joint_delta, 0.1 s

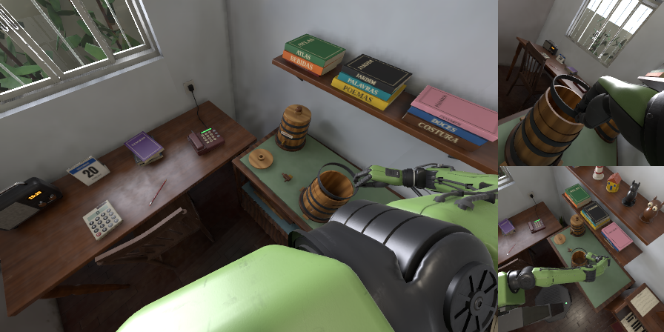R joints -51 74 53 73 45, 220 -559 1044, 27 25 -93, 69 62 37, 0, tips 14 40 124, 24 50 125, 6 53 125, -10 43 56. Torso joints 922. Base. Camera 114 -30 1664, 50 -22 -84, -41 -91 0

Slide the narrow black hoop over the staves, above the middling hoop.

R493501495510500500t511541476i492477488m498477484r500499501 B500500500
